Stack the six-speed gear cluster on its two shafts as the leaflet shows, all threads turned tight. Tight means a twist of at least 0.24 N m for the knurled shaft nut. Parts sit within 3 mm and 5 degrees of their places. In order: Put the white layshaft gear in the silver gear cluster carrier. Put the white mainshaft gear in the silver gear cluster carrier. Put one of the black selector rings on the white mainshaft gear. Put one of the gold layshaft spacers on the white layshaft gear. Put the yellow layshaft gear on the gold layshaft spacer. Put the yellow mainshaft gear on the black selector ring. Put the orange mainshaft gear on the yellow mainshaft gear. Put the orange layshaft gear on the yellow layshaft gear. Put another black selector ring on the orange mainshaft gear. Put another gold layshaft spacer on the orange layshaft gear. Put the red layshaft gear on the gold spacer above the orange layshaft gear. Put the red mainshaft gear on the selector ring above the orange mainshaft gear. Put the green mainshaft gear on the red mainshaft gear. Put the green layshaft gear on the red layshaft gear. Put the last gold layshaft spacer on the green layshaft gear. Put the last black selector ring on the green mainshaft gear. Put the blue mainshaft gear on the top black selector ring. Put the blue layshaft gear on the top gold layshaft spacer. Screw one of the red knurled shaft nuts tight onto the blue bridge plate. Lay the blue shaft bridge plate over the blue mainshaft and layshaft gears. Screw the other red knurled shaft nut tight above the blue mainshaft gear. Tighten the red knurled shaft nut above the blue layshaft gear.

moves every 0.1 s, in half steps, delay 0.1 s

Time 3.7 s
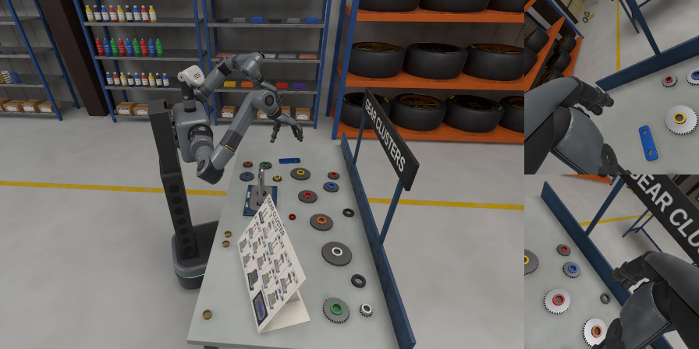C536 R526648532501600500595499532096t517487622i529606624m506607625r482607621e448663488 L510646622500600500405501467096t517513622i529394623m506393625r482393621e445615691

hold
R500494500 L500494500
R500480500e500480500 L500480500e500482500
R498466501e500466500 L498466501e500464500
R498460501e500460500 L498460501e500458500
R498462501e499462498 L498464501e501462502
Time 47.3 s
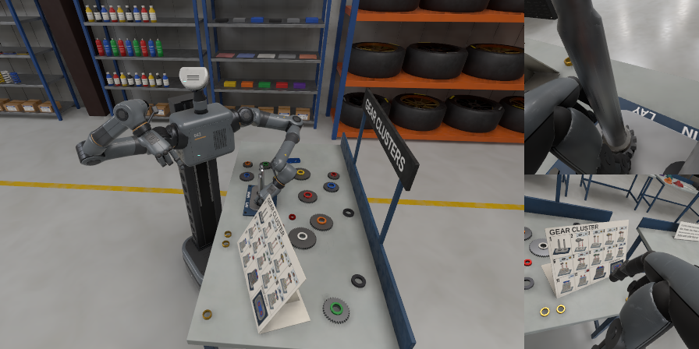C536 R415642473511597520575505434071t517487622i529605624m506544575r487540567e324651502 L499743533472591530564495576022t516482624i526431625m506455563r486457556e544677621

hold
hold
hold
R513516491 L498502501t504484497i499514496
R525534483502500496500 L499502503t501495499i499505499
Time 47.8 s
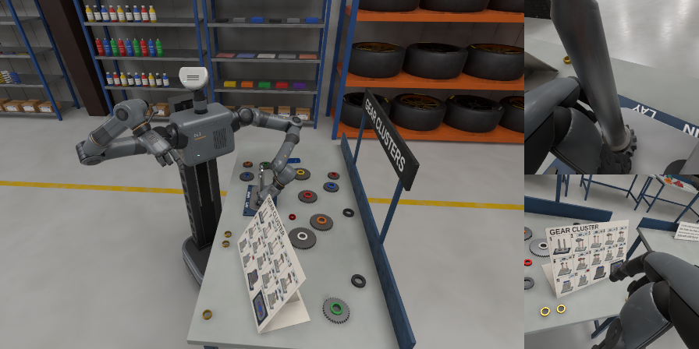C536 R415643473511597520575505434071t517487622i529605624m506544575r487540567e324651502 L499744533472591530565495576022t517482624i526431625m506455563r486457556e543677621

R537550476504498485500 L499502503t500501500i500499500
R543562471506496477500 Lt500501500i500499500
R545564470510496472500 L501500504t500502500i500498500
R548564471512496468500 L504496502t500502500i500498500
R553566475513496465500e496530508 L507482496t500505500i500493500m500500502r500501502
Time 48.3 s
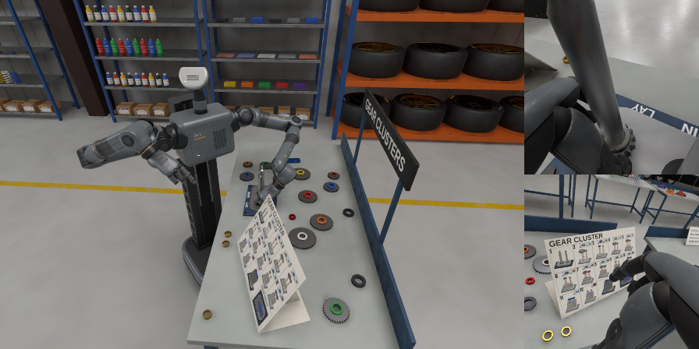C536 R427658466527592527577496436071t517487622i529605624m506544575r487540567e323656503 L499744534472591530564495576026t517484624i526428625m506455563r486457556e543677621

R559568477514496464500e498516504 L509466492t500509500i501488500m500501506r500501505
R570568482517498467500e507498488 L513446494t500513500i501485500m500500506r500501505
R578564491516500470500 L517434493t500515500i501484500m500500506r500501505
R580556502513502477500 L523436484500496500500t500516499i501484499m500500506r500501505
R575544508512504482500 L531442475501494502500t500515498i501484499r500501505
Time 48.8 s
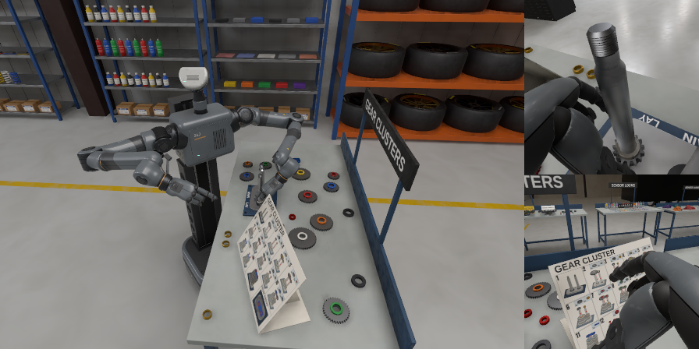C536 R446675462551576541576483437071t517487622i529605624m506544575r487540567e324658501 L502731532472591530564495577052t516500624i528409625m506456570r487459562e545672621

R575536515513508487500e535480462 L538444463500488500500i501488498m500501503
R579532522512510492500e536522457 L544444451500480500500m500500502e507480481
R584524528511512495500e543550452 L550444445500474500500m500500501e506480477
R587516533510514501500e554570452 L551446442500472500500e507484474
R590510534508518504500 L551450442499472498500
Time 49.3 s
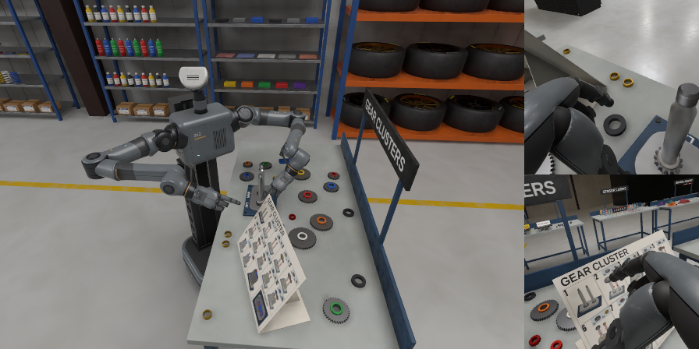C536 R468684468559567545570485430071t517487622i529605624m506544575r487540567e334658490 L514715519467591524550495587071t516513622i529394623m506456575r487460566e546667617

R597502527507524510500 L554448440499470498500
R603494518504528514500 L558446435497468499500
R599488508501528519500 L558446432497468499500
R592484501500528522500 L558446432499470498500
R584482492500530522500 L559446434499468498500
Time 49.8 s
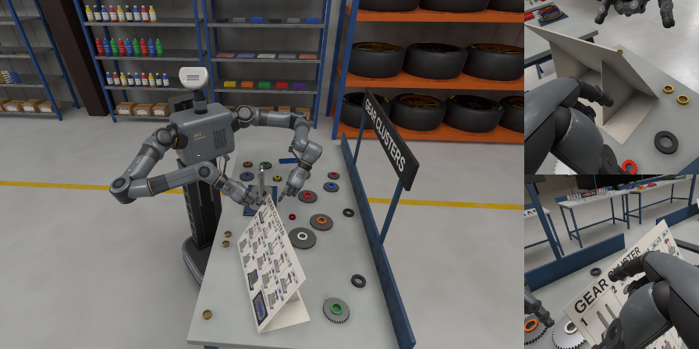C536 R495683472559573534553497415071t517487622i529605624m506544575r487540567e362679476 L529701501462592513523495597071t516513622i529394623m506456575r487460566e547665608

R573480487498530523500 L557446433499468498500
R567476485497528524500 L556444432499468498500e498476453
R564476481496528522500 L557444433498468497500
R562476481494528523500e606444504 L557442433498468497500
R560476479494528523500 L557446433499470498500
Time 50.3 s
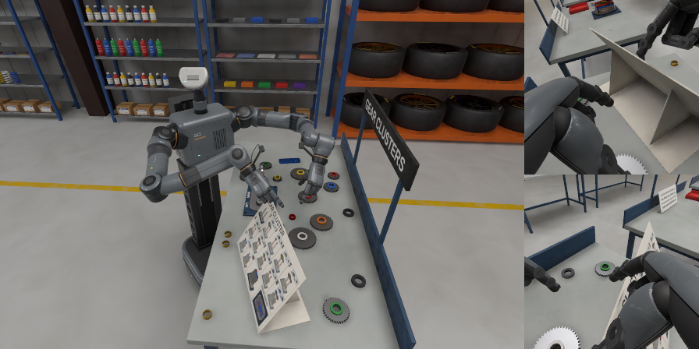C536 R514678467549585518527505404071t517487622i529605624m506544575r487540567e396672471 L545685482461592501492496600071t516513622i529394623m506456575r487460566e547659594

R564472477494526521500 L553448436499472498500
R565474476495522518500 L546454443499476498500
R555476478495514511500 L537464454498484497500
R541482482496506505500 L528474467
R522490490 L515486483501498497500
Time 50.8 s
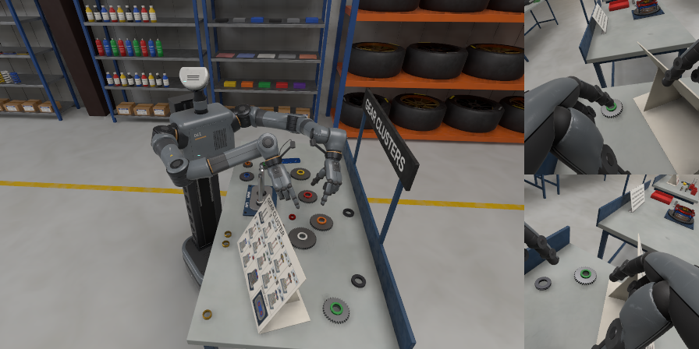C536 R530672461537593506508503400071t517487622i529605624m506544575r487540567e422657478 L558673466462592492472497596071t516513622i529394623m506456575r487460566e542653577

hold
L497500499
hold
B500500499
L501500502 B500500493
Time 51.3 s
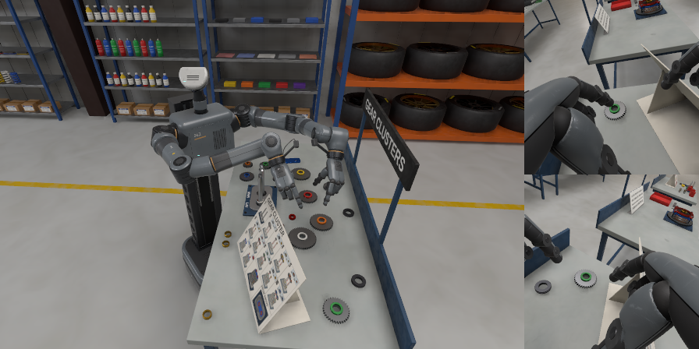C536 R532671460537593505508503400071t517487622i529605624m506544575r487540567e425656479 L559671465463593493472497596071t516513622i529394623m506456575r487460566e541651573

B501500482
B501500468
R494500494 L494500494 B500500454
B500500443
L492498496 B500500437
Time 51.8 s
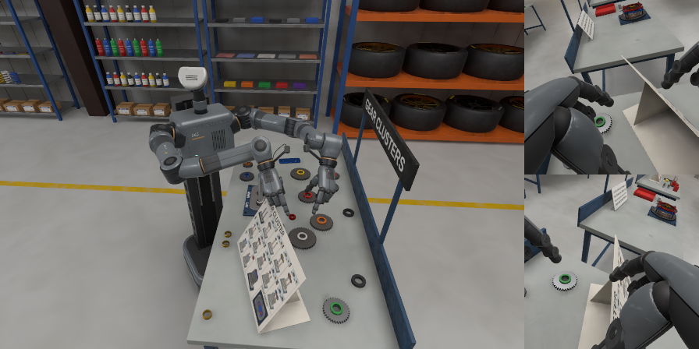C536 R517672448537593501497503400071t517487622i529605624m506544575r487540567e415656479 L544672450462593496482497598071t516513622i529394623m506456575r487460566e539651563

R496498501 B501500431
R498500501500502500500 B501500427
L500500500 B501500425
B501500425
B501500428
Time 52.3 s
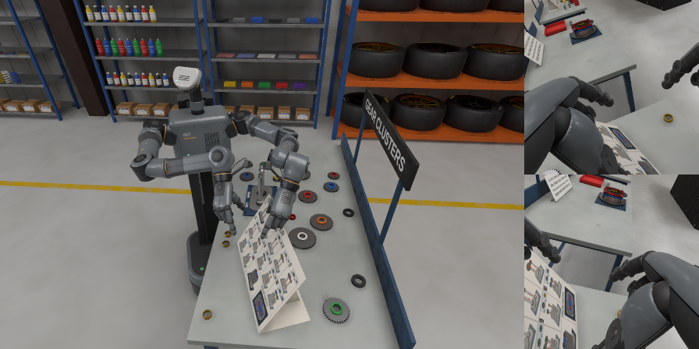C536 R475672427536593491469503405071t517487622i529605624m506544575r487540567e386656484 L502672421463593507509496600071t516513622i529394623m506456575r487460566e527651532

B501500434
B501500442
L505498504 B501500451
R504498502 B501500463
R506498501 B501500475
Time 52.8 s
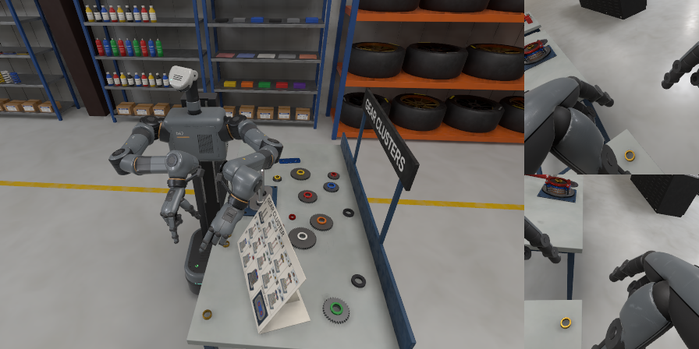C536 R435672418533593483449503414071t517487622i529605624m506544575r487540567e361656494 L460671407466593515532496595071t516513622i529394623m506456575r487460566e509651508

R506500501500498500500 L506500501 B501500488
R506500501 B495500497
B482500501
R502496506 B468500503
B461500508
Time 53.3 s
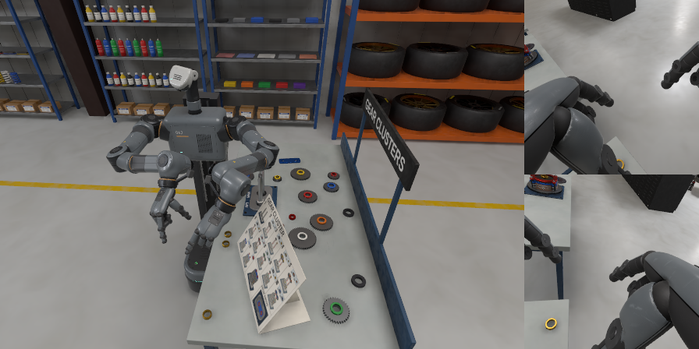C536 R428673421533593483445504416071t517487622i529605624m506544575r487540567e355656501 L453673408466592517536496593071t516513622i529394623m506456575r487460566e504651506

B464500509
B477499509
B492499511
B500499516
B502499522
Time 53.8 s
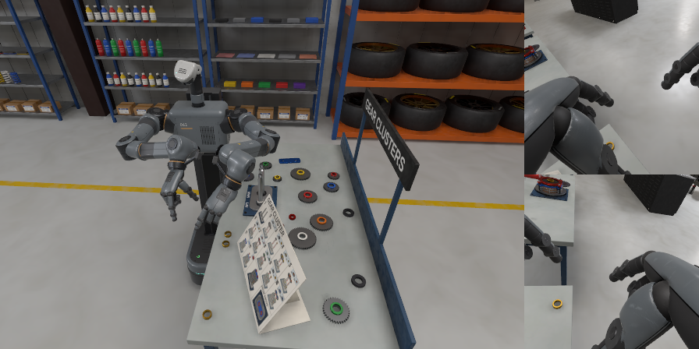C536 R433669439533593482447502415071t517487622i529605624m506544575r487540567e358656515 L458669427466593514534498594071t516513622i529394623m506456575r487460566e507651522

R502506492 L503506493 B501499533
R504488517 B500499546
L507484524 B500499557
R506492520 B499499566
L503498505 B499500571
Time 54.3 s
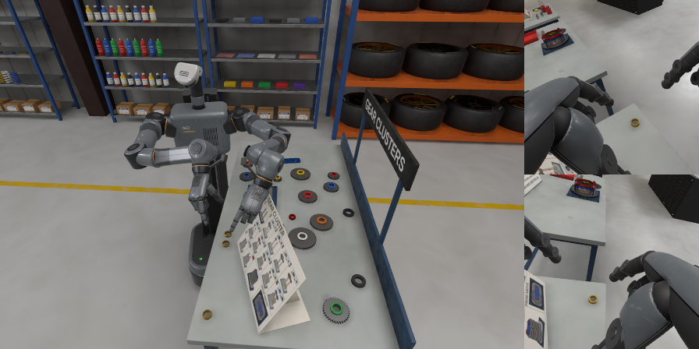C536 R461671441536593488462503408071t517487622i529605624m506544575r487540567e372656507 L488671433464593510518497598071t516513622i529394623m506456575r487460566e519651536

L499508491 B500500574
B500500574
B500500573
B500500571
B499500565
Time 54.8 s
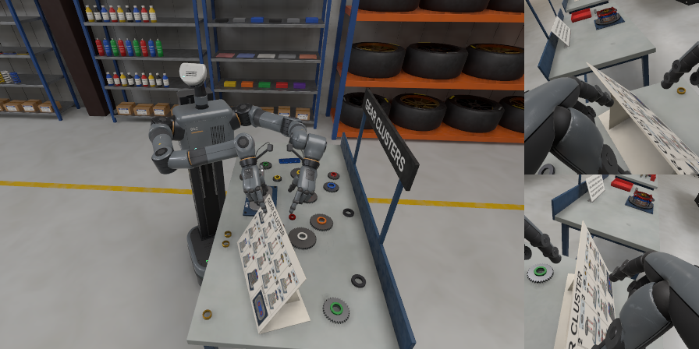C536 R507672458537593499489503401071t517487622i529605624m506544575r487540567e402656498 L534672458462593500490496599071t516513622i529394623m506456575r487460566e535652566

B499500557
B500500546
B500500534
R497500495 L497500495 B500500522
L493498497 B500500510
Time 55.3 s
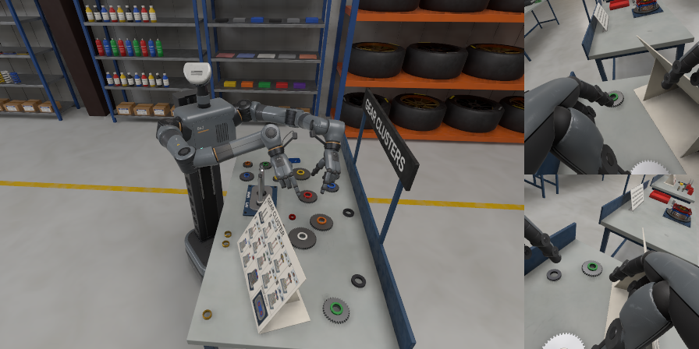C536 R533672478537593506507503400071t517487622i529605624m506544575r487540567e425656497 L560672483463593492472497596071t516513622i529394623m506456575r487460566e541651590

R493498497 L493498497
hold
hold
hold
hold
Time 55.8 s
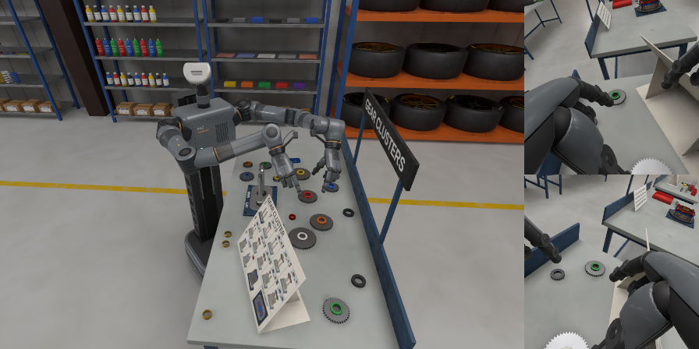C536 R533671478537593506508503400071t517487622i529605624m506544575r487540567e426656497 L560672483463593492471497596071t516513622i529394623m506456575r487460566e541651592

hold
hold
hold
R492510517 L500516500
R488522539 L500532500
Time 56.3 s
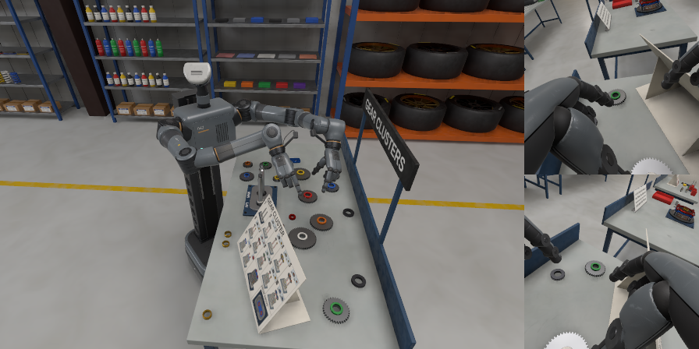C536 R533672479537593506508503400071t517487622i529605624m506544575r487540567e426656497 L560672484463593492471497596071t516513622i529394623m506456575r487460566e541651592

R484532556 L498544501
R481540568 L498550501
R476550576 L500558500
R474556577e490534499 L498564501
R480562564e494530502 L498568501
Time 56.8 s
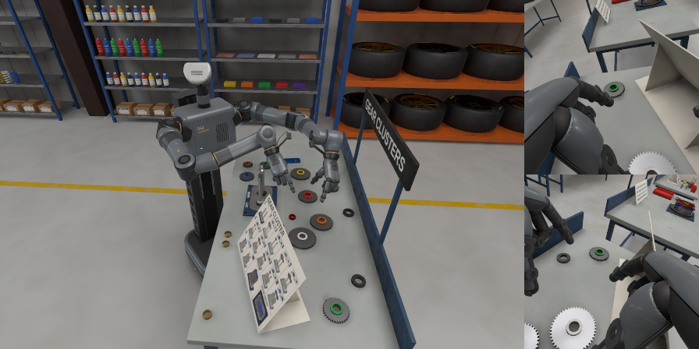C536 R528683497537593506508503400071t517487622i529605624m506544575r487540567e423664496 L560686484463593492471497596071t516513622i529394623m506456575r487460566e542658594

R486566548e495532503 L500572500
R492570527e493536504 L499574498
R498572504e491534504 L500574500
R506574479e489526502 L500574500
R512576461e488522501 L497574499
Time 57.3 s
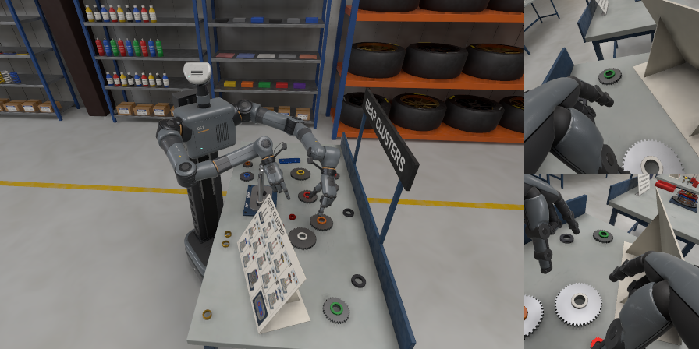C536 R525702504537593506508503400071t517487622i529605624m506544575r487540567e421673497 L560706484463593492471497596071t516513622i529394623m506456575r487460566e542666596

R516574444 L500574500
R518574433 L500574500
R520572429 L497570499
R519572432 L498566501
R518568440e509514511 L500556500e491516494
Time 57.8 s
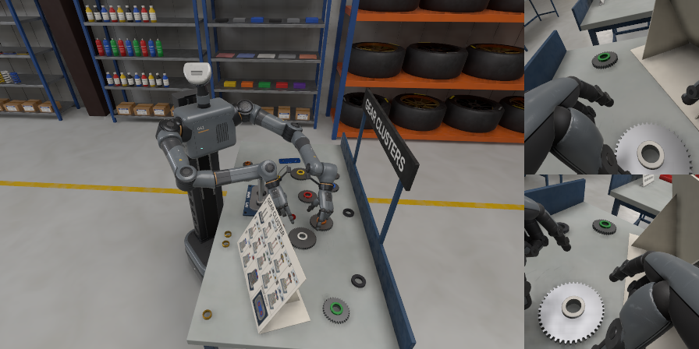C536 R530723488536593506508503400071t517487622i529605624m506544575r487540567e420680498 L560726484463593492471496596071t516513622i529394623m506456575r487460566e540675595

R514566450e511512512 L500550500
R511556469 L500540500
R504544485 L498534501
R501524497 L498518501
R499506498
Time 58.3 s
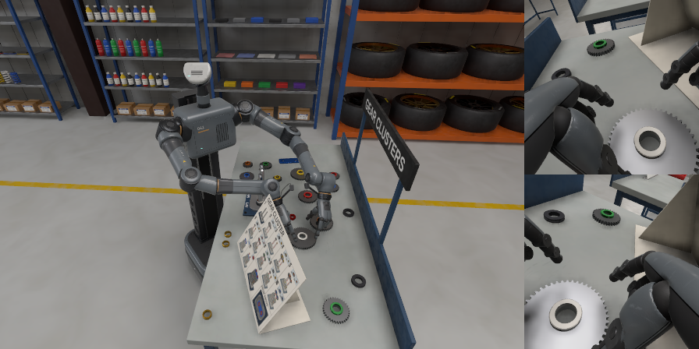C536 R533738478536593506508503400071t517487622i529605624m506544575r487540567e422684501 L559738484463593492471496596071t516513622i529394623m506456575r487460566e537679593

hold
hold
R503512501 L503514498
R504528499 L508528497
R504538499 L508538497
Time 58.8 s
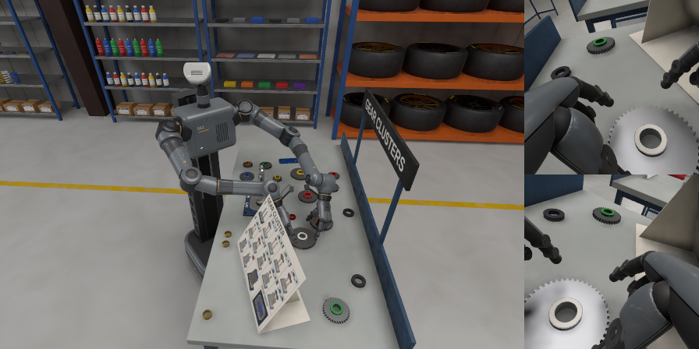C536 R533740478537593506508503400071t517487622i529605624m506544575r487540567e423685502 L560740484463593492471497596071t516513622i529394623m506456575r487460566e537680592

R503542498 L507544496
R503538498 L503542498
R503534501 L502534499
R498526501 L500526500
R498518501e501502502 L500518500
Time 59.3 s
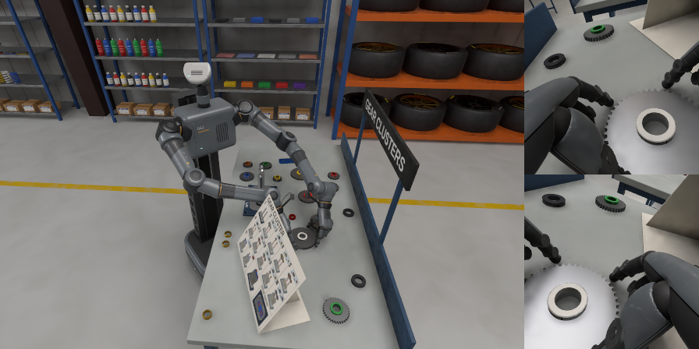C536 R534751478537593506508503400071t517487622i529605624m506544575r487540567e425689506 L561751483463593492471496596071t516513622i529394623m506456575r487460566e532684586

R499508498 L500510500
hold
hold
R504502499t499503501i499493502 L497504499t500498501i499508502
R507502500t499505502 L492502498t500495502
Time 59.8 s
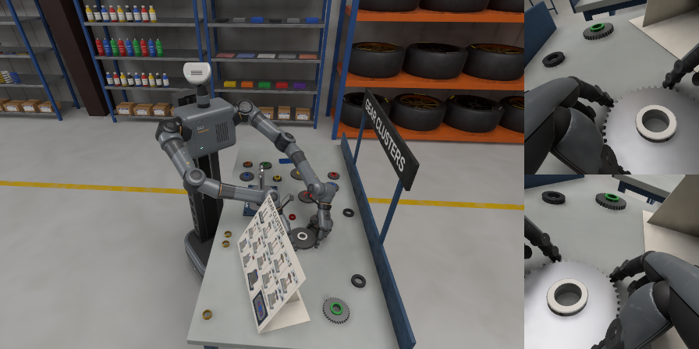C536 R534752478537593506508503400071t517487622i529605623m506544575r487540567e425689506 L561752483463593492471497596072t517513622i529394623m506456575r487460566e530684585

R510504501 L489504498
R511504502t500504501 L490506499t500495501
R514504503t501505501 L487506499i500507502
R514506503t501511503i499492502m500500499r500500499 L486506497t502490503i499513503m500500497r500500498
R515506504t503519504i499485502m500500497r500500497 L485506496t502486504i498518503r500500497
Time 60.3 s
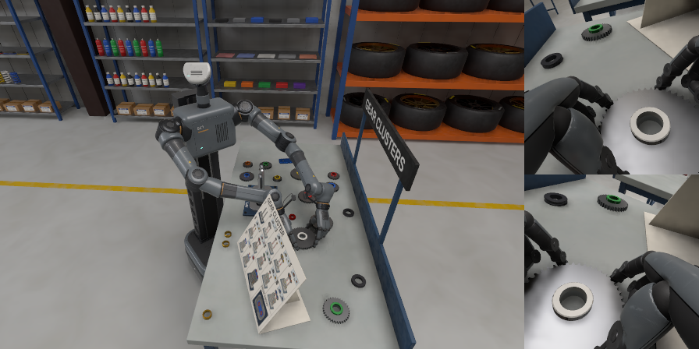C536 R536751478537593506508503400067t514489622i529601625m506544575r487540567e427689508 L560752483464593492471497596066t515510622i529399625m506456575r487460566e531685586

R515506504t504524505i498480503 L482506495m500500497
R513506506t506525505i498480503m500500497r500500497 L482508495t504483503i498521502m500500497r500500497
Rt505524504i499480502m500500497r500500497 L482508495i498522502m500500497r500500497
Rm500500497r500500497 Lt506483503m500500497
Lt506483504m500500497r500500497
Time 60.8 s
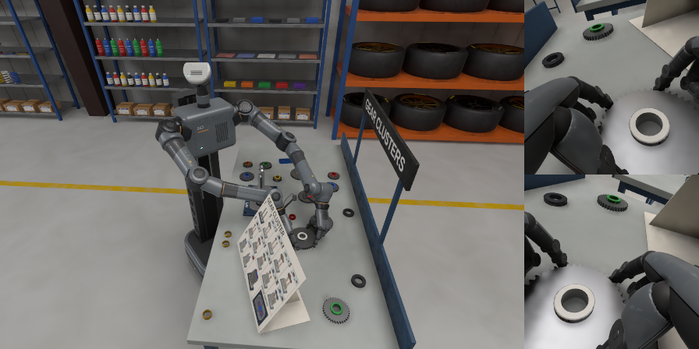C536 R537751478536593506507503400065t511490622i528600625m506544570r487540562e428689509 L559751483464593492469497595064t513508623i528400625m506456569r487459562e532685587

Rm500500497r500500497 Lt506485504i498519503m500500497
Lt506487503i498517502m500500497r500499497
R512504507t506522505i499482503m500500497r500501497 L482506495t507485504i498519503m500500497
R512492507t506521505i499483503m500500497 L482494495t507483504i498522503r500499498
R512476507t506520504 L482476495m500499498r500499499
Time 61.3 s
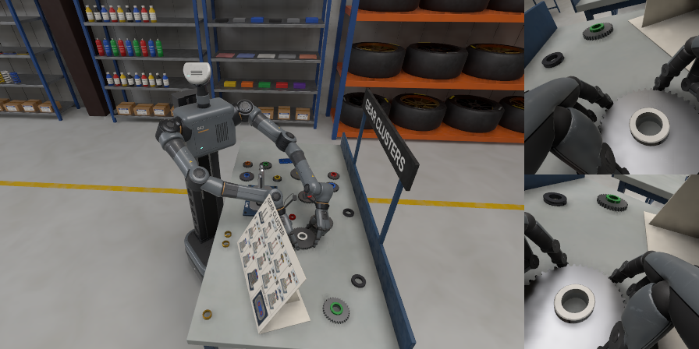C536 R537751478536593506507504400065t511490622i528600625m506544566r487541558e429689509 L559751483464593492470496595064t513508623i529399625m506456565r487459558e532685587

R513450506t506522504i498480502m500501498r500501499 L482452495r500499499
R511426509t509522504i498479502 L479430494r500499499e521472517
R509414513499500496500t509522504m500501499r500502499 L477420498497506502500t507485503
R507414517499502496500e501466483 L476418499498508501500
R501414526501502497500t509521504i499481502e496466479 L471420510499510503500
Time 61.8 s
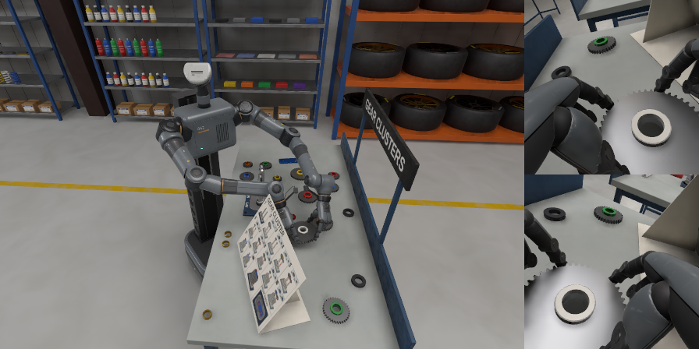C536 R537738478536593505506503400063t508492622i528599625m506545564r486543556e427685505 L560738483464593492470497595062t514506624i528401625m506455563r486457556e537680592

R492416539501502497500e489474481 L464422522499510503500
R483414554499502498500e486480483 L453420538499510503500t508485503i497521502
R474410565499504498500t509519504i499482502e487480484 L444416549498512504500
R468408574501506497500e488482486 L438416558499512503500
R467410577499504496500t509518504i499483502e493484490 L437416561499512503500t509484504i497520502
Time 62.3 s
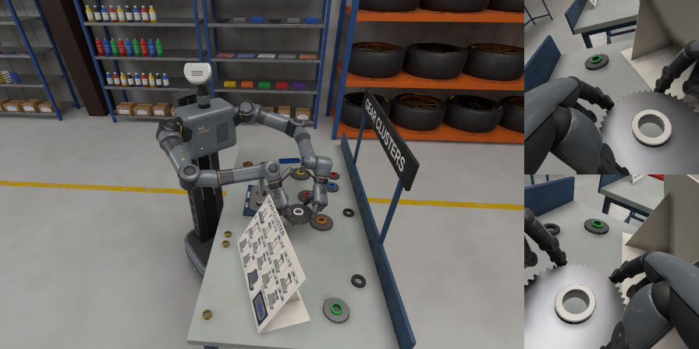C536 R530719489536593503500503400063t507493622i528600625m506545564r486543556e423679499 L553718492464593494476497597062t514507623i528402625m506455563r486457556e544673605

R464416577501504497500t509517504i499484503e498484494 L437422564499512503500
R464418577501504497500t509516504e505484497 L436424562499512503500
R464418577499504498500i499484503e513484501 L437426564501512504500
R467422573499506498500t509518504i498481503e517470501 L437430561501512504500
R471430565501504497500t509520504i498479502e516448494 L443436555499512503500
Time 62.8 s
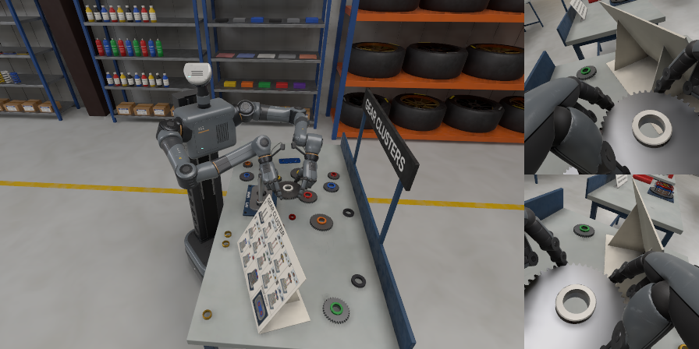C536 R518699508536593500493503400063t507493622i529601625m506545564r486543556e421676497 L541698510464593496483497598063t514508623i528402625m506455563r486457556e548664624

R476438554501502497500e512440492 L447446547t503483504
R483450543t510520504e507442493 L452456537502508503500
R488460532e507448496 L461466528
R496474519e503468498 L469480515
R504484509501498497500t510519504i499482503
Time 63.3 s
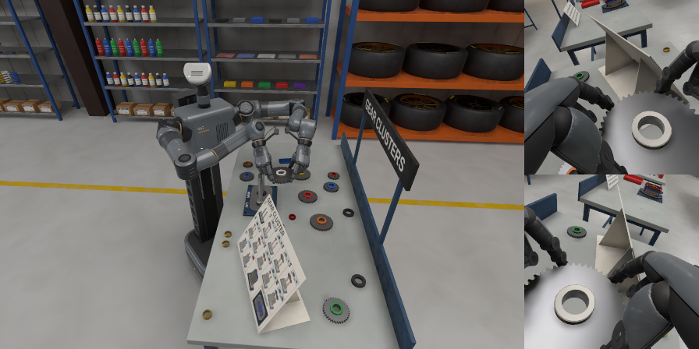C536 R511688519537593499490503401062t507494623i528599625m506545564r486543556e423663495 L534687520464593498486497599062t511506623i528402625m506455563r486457556e547656634

Rt510518504
Ri499483503
R508490502t509519504i498480503
B493500502
Rt509520504 B482500507
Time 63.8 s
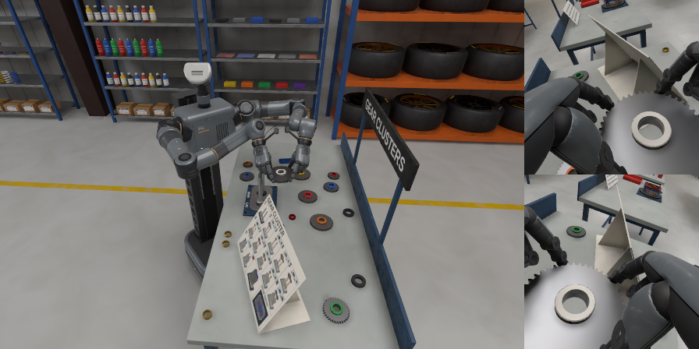C536 R511688520536593499490503401062t507494623i528600625m506545564r486543556e423661495 L534687520463593498486496599061t511506623i528402625m506455563r486457556e547655635

B469500513
B458499518
B449499522
L474490512 B443499523
B439499523
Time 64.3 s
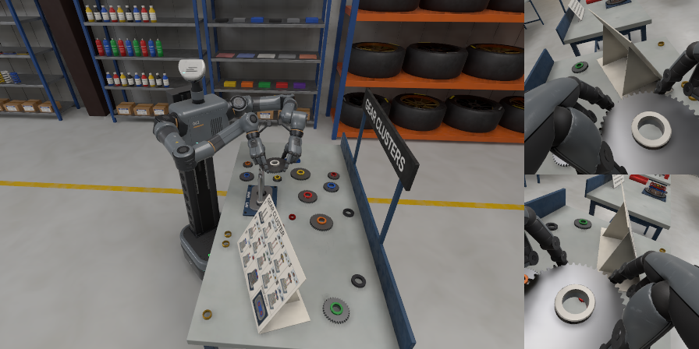C536 R503688542536593501495503400061t507495623i528600625m506545564r486543556e417661510 L526687544463593496480496598061t511506623i528402625m506455563r486457556e535655655

B437498524
L479498497 B440498523
B445499520
B451499516
B461499514
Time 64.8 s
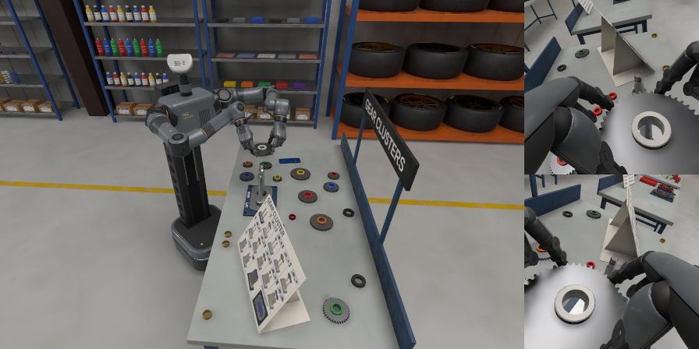C536 R488687576536593504504502400061t507494623i528600625m506545564r486543556e406661537 L511686580464593493472496596061t511506623i528402625m506455563r486457556e510655692

B472499511
L484500491 B485500505
hold
hold
hold
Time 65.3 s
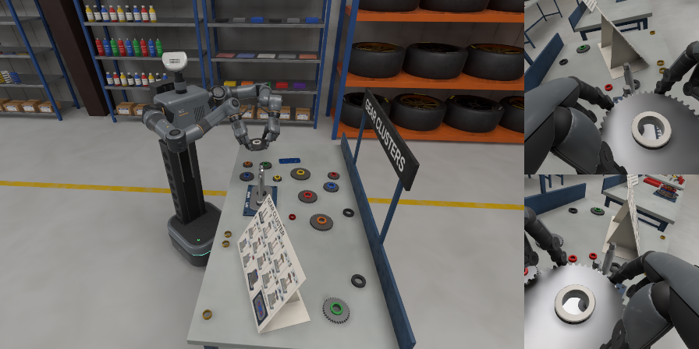C536 R482687586536593505507503400061t507494623i528600625m506545564r486543556e400661547 L505687590464593492469496595061t511506623i528402625m506455563r486457556e499655705

hold
hold
R506488491e492480491 L480494484
R513490470e484462484 L486496464
R518490452503498498500e476450478 L491498446
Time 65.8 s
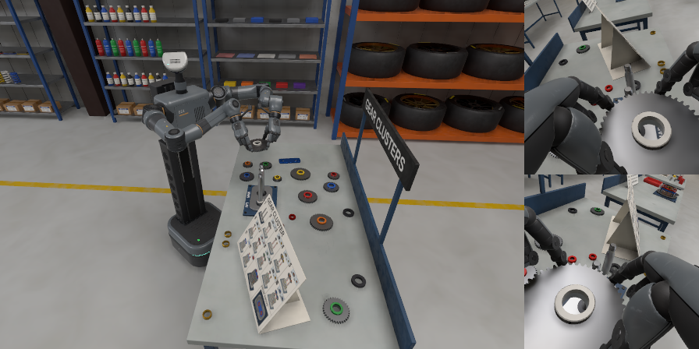C536 R483687584536593505507502400061t507494623i528600625m506545564r486543556e399660546 L506687588464593492469496595061t511506623i528402625m506455563r486457556e499656704

R520488443e474462479 L492500438501506502500
R521486441e473480482 L492498433e508504461
R518486440502498496500e475492483 L489496433e509514427
R519486439502498496500e475494483 L491494432501506502500
R519488439 L492496433501506502500
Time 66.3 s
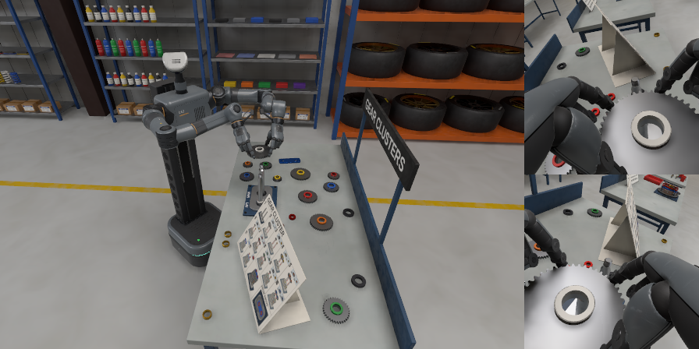C536 R486687567535593506507504400061t506494623i528599626m506545564r486543556e392653540 L509687572464593493469495595061t511506623i528402625m506455563r486457556e502659687

R519490446502496496500 L491498439
R518492455502496496500 L487500448
R514500471502498496500 L486508464
R512510485 L483518478498506501500
R512520497 L481526489
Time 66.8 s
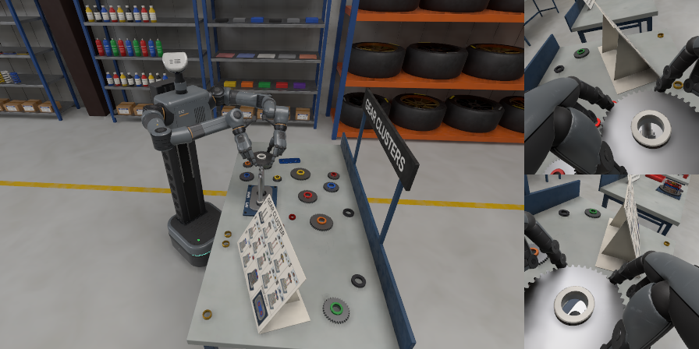C536 R489690554535593508507506400061t506494623i528599626m506545564r486543556e388653538 L512690559463593495469493595061t511506623i528402625m506455563r486457556e502661672

R509526503 L479530494
R509526506 L479532497
R508522504 L476528497
R508518504 L476524497
R506514506 L476520497
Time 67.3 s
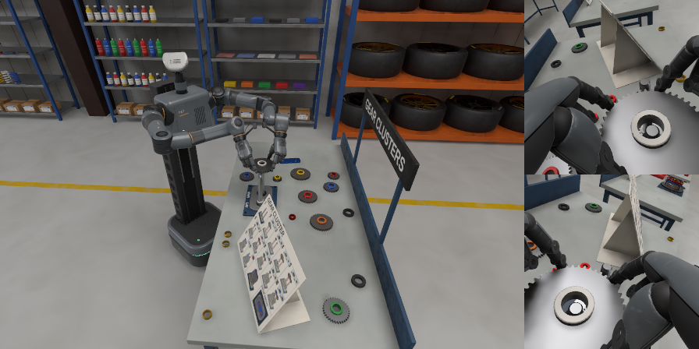C536 R489699553535593508507506400061t506494623i528599626m506545564r486543556e387658538 L512700558464593495469493595061t511506623i528402625m506455563r486457556e501665671

R506512506 L477518498
R509512506 L477518498
R509514506 L479520497
R508522504 L478526496
R511532502 L479536494
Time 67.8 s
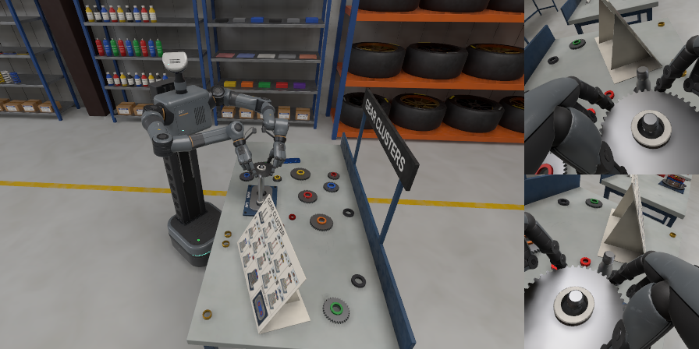C536 R489706553535593508507506400061t506494623i528599626m506545564r486543556e387662538 L512706558464593495469493595061t511506623i528402625m506455563r486457556e501668671

R511540505 L479544497
R509550506 L479556497e496518498
R511556505 L478564496
R511560505 L478568496
R509562506 L478570496
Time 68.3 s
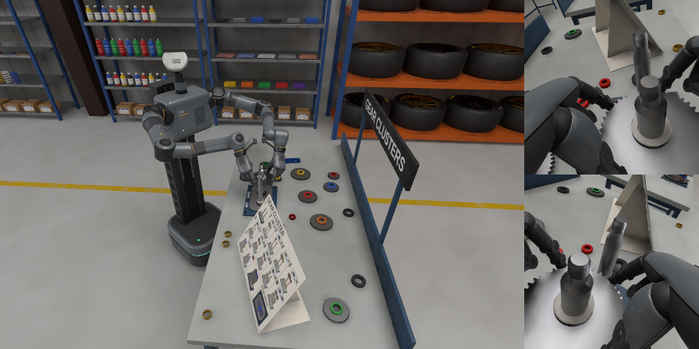C536 R489722553535593508507506400061t506494622i528598626m506545564r486543556e386669539 L512722558464593495469493595061t511506623i528402625m506455563r486457556e500674671

R511562505e504526509 L479568497
R511556505 L479560497
R511544505 L478550496
R511534505 L478542496
R511520505 L478530496
